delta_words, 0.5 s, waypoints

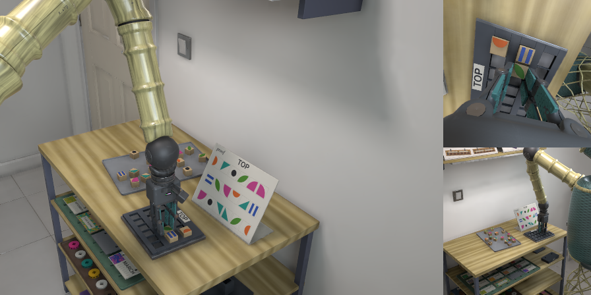R -127 782 986, 0 100 0, -82 0 -57, 26. Base. Camera 825, 2 47 88, 100 -4 0

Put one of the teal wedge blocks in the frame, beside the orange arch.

R up 9 tipaway 0 open 4
